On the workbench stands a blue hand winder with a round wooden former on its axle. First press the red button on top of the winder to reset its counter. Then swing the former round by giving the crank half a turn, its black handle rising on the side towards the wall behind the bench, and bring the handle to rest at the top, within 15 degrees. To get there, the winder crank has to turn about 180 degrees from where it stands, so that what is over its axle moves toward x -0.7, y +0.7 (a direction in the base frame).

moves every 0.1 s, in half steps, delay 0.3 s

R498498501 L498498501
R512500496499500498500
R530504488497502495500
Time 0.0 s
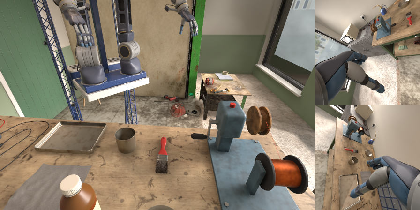C530 R427526421500600500562500421081t513490603i518589604m503590605r489590602e390471518 L542528500500600500438500579080t513510603i518411604m503411605r489410602e450466535

R553508476497502490500
R575510467495502487500
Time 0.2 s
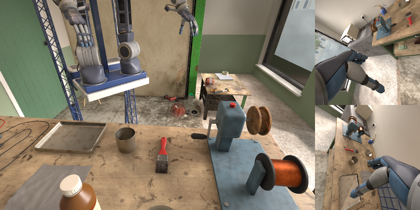C530 R428526421500600500562500421081t513490603i518589604m503590605r489590602e390471518 L542528499500600500438500579080t513510603i518411604m503411605r489410602e450466535

R587512460492502486500
R589514459492502486500
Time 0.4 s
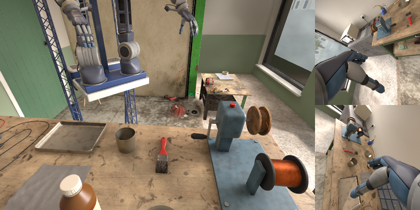C530 R434527418504600499561497421081t513490603i518589604m503590605r489590602e391469514 L542528500500600500438500579080t513510603i518411604m503411605r489410602e450466535

R589512459494504485500
R590512461493504483500
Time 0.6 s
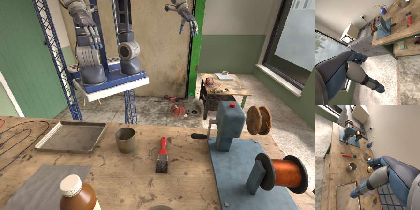C530 R444529413509600496560492420081t513490603i518589604m503590605r489590602e393468508 L542528499500600500438500579080t513510603i518411604m503411605r489410602e450466535

R590512461493502483500
R590512461492502486500
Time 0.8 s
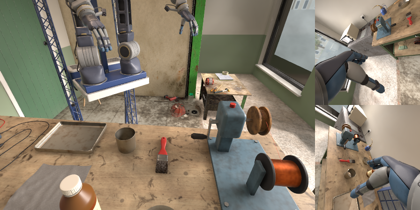C530 R455530409514599494558487420081t513490603i518589604m503590605r489590602e396467501 L542528499500600500438500579080t513510603i518411604m503411605r489410602e450466535

R589512459492504486500
R589512459493504483500
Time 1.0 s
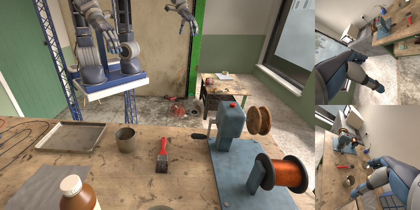C530 R465532404520598492557482420081t513490603i518589604m503590605r489590602e399466493 L542528499500600500438500579080t513510603i518411604m503411605r489410602e450466535

R590512461493502483500
R591512463492502484500
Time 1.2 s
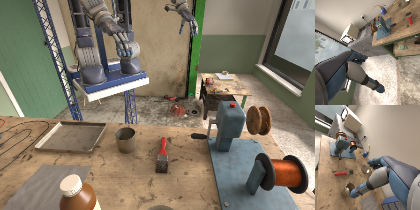C530 R475533399525596489554477419081t513490603i518589604m503590605r489590602e403466486 L542528499500600500438500579080t513510603i518411604m503411605r489410602e450466535

R590512461492504486500
R590512461494504485500
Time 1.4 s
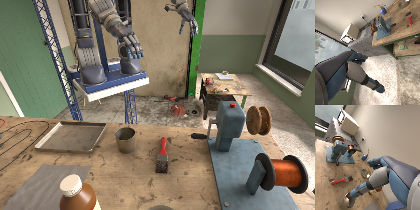C530 R486535394530594487552472419081t513490603i518589604m503590605r489590602e408467478 L542528499500600500438500579080t513510603i518411604m503411605r489410602e450466535

R590512461493502483500
R589512459493502483500
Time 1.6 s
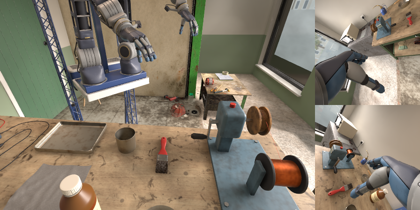C530 R496537389535592484549467420081t513490603i518589604m503590605r489590602e414470471 L542528499500600500438500579080t513510603i518411604m503411605r489410602e450466535

R590512461492502486500
R590514461492504486500
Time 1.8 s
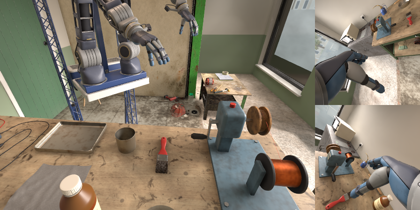C530 R506538385540590481547462420081t513490603i518589604m503590605r489590602e421473465 L542528499500600500438500579080t513510603i518411604m503411605r489410602e450466535

R590514461493504483500
R589512459493502483500
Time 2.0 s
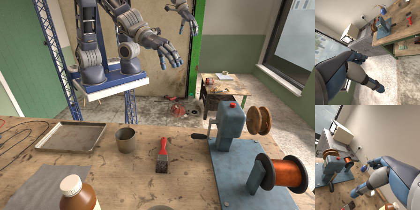C530 R517540380545587479544458421081t513490603i518589604m503590605r489590602e428477460 L542528499500600500438500579080t513510603i518411604m503411605r489410602e450466535

R584510462492502486500
R573510468493504488500
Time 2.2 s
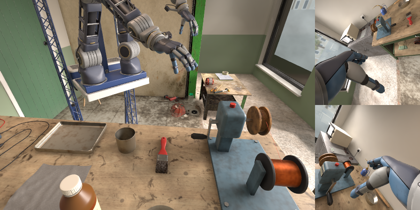C530 R527541375550584476540454421081t513490603i518589604m503590605r489590602e436482455 L542528499500600500438500579080t513510603i518411604m503411605r489410602e450466535

R557508476494502489500
R541504483496502493500
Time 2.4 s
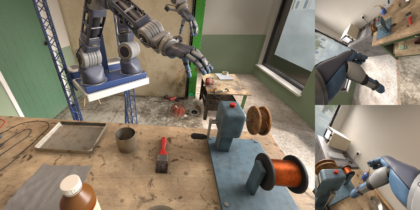C530 R537543370554580474537450422081t513490603i518589604m503590605r489590602e443489451 L542528499500600500438500579080t513510603i518411604m503411605r489410602e450466535

R524502489499502494500
hold
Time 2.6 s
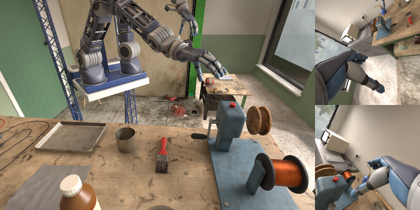C530 R544544367556578472534447423081t513490603i518589604m503590605r489590602e449494449 L542528499500600500438500579080t513510603i518411604m503411605r489410602e450466535

R497498499
hold
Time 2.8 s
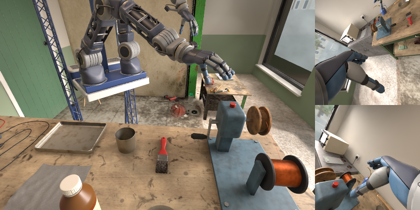C530 R547544366558576471533446422081t513490603i518589604m503590605r489590602e451497448 L542528499500600500438500579080t513510603i518411604m503411605r489410602e450466535

hold
hold
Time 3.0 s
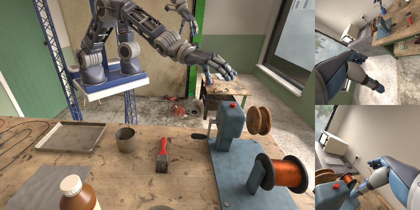C530 R547544366558576471532446422081t513490603i518589604m503590605r489590602e451497448 L542528500500600500438500579080t513510603i518411604m503411605r489410602e450466535

hold
R496494502
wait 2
R500500500
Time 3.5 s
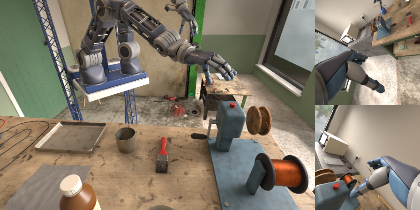C530 R547544366558576471532446422081t513490603i518589604m503590605r489590602e451497448 L542528500500600500438500579080t513510603i518411604m503411605r489410602e450466535

R515500494
R534502487
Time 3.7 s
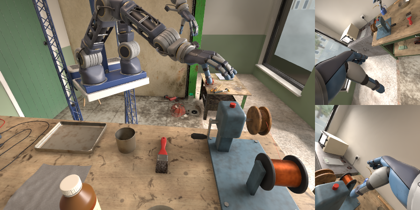C530 R547544366558576471532446422081t513490603i518589604m503590605r489590602e451497448 L542528499500600500438500579080t513510603i518411604m503411605r489410602e450466535

R552510479
R565518474
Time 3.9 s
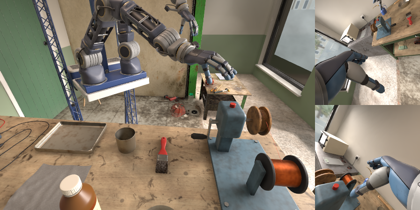C530 R548544365558576471532446422081t513490603i518589604m503590605r489590602e453498448 L542528499500600500438500579080t513510603i518411604m503411605r489410602e450466535

R563528478
R552538486
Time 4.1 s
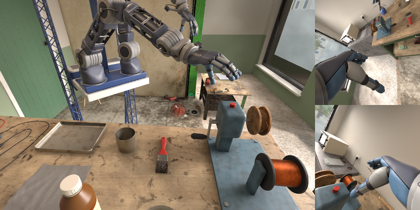C530 R553545363558576471532446422081t513490603i518589604m503590605r489590602e459504448 L542528499500600500438500579080t513510603i518411604m503411605r489410602e450466535

R530540493
R514536497
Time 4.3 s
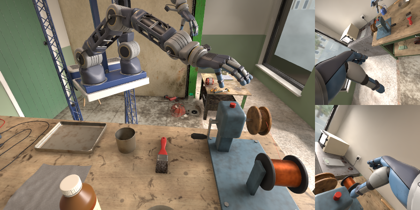C530 R560548360558576471533446422081t513490603i518589604m503590605r489590602e467515448 L542528499500600500438500579080t513510603i518411604m503411605r489410602e450466535

R501526497
R497524499498498501500
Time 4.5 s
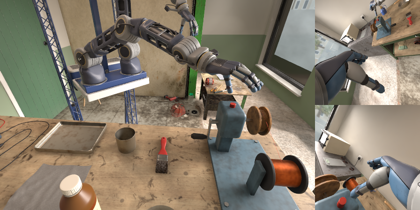C530 R565553359558576471533446422081t513490603i518589604m503590605r489590602e471523448 L542528499500600500438500579080t513510603i518411604m503411605r489410602e450466535

R498518501
R498516501500500500500
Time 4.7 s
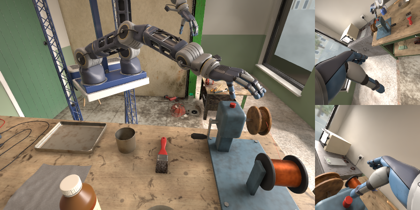C530 R567556358558576471532446422081t513490603i518589604m503590605r489590602e471525447 L542528500500600500438500579080t513510603i518411604m503411605r489410602e450466536

R496510502
hold
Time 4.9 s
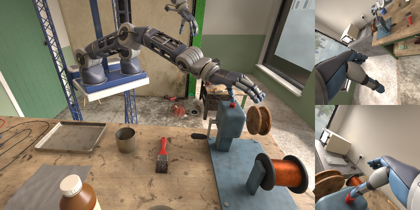C530 R566559358558576471533445423081t513490603i518589604m503590605r489590602e471525446 L542528500500600500438500579080t513510603i518411604m503411605r489410602e450466536

hold
hold
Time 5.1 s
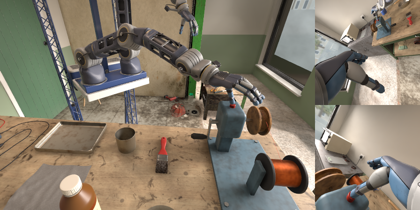C530 R566560358558576471533446423081t513490603i518589604m503590605r489590602e471525446 L542528500500600500438500579080t513510603i518411604m503411605r489410602e450466535

R496496500504504500500t499511501i500489501m500488500r500488500
R492484502509508500500i500488501
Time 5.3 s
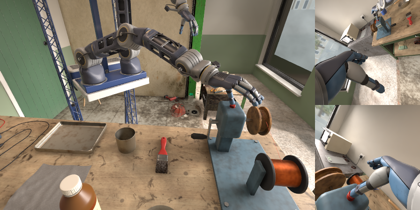C530 R566560358558576471533446423081t514490604i518589604m503590605r489590602e470525446 L542528499500600500438500579080t513510603i518411604m503411605r489410602e450466535

R481472508513512502500t498513500i500487500m500488500r500489500
R465468507517518502500t499510500i500489500m500488500r500489500
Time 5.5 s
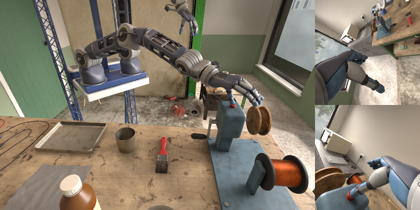C530 R566560358558577472532447421081t514492604i518586605m503587605r489587602e471526447 L542528499500600500438500579080t513510603i518411604m503411605r489410602e450466535

R443480512522522502500t500511500i500488500m500488500r500488500
R428498518524522503500t500513500i500488500m500488500r500489500
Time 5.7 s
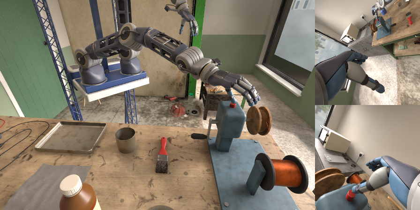C530 R564558359556579473529451418063t513501605i518577605m503578605r490578602e473525451 L542529499500600500438500579080t513510603i518411604m503411605r489410602e450466535

R421518522525522505500t500511500i500489500m500488500r500488500
R420536525525522505500t500509500i500495500m500495500r500495500
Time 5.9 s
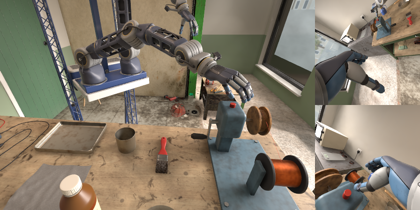C530 R559555360553581475523459412050t513507605i518570606m503571605r490571602e474521456 L542528499500600500438500579080t513510603i518411604m503411605r489410602e450466535

R426552526522520504500t500503500i500496500m500495500r500495500
R432564525522520504500i500499500m500499500r500497500
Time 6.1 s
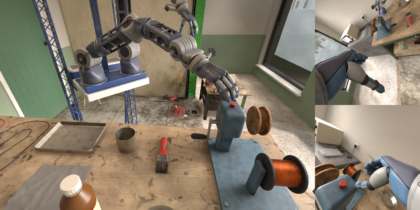C530 R550557362550584479515468407036t513515605i518562605m503564605r490565602e473515461 L542528500500600500438500579080t513510603i518411604m503411605r489410602e450466535

R445574525522520504500t500505499i500495499m500497499e516512526
R459580522522520504500t500501500i500499500m500499500e525530521
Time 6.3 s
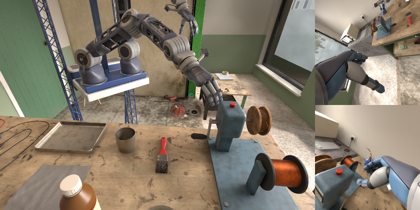C530 R542563365548586483508476403029t513518605i518560605m503561605r490562602e472511465 L542528500500600500438500579080t513510603i518411604m503411605r489410602e450466535

R476588519523520506500t500501500
R490592515522520504500
